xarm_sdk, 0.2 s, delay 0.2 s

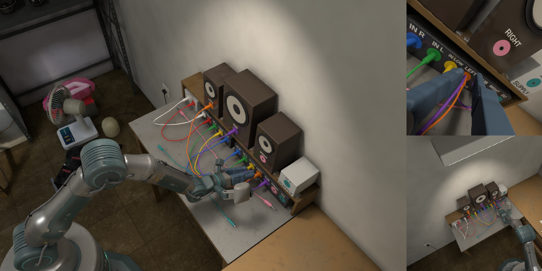R 796 76 87, 94 14 -30, 26 -86 44, 21. Base. Camera 456 -517 1167, 16 60 -78, 95 -30 -3
arm.set_servo_cartesian([795.6, 76.2, 87.0, 124.6, -58.0, 67.8])
arm.set_gripper_position(202)
base.move(0.0, 0.0, 0.0)

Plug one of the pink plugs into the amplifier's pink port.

arm.set_servo_cartesian([775.2, 65.1, 114.3, 124.9, -58.0, 67.6])
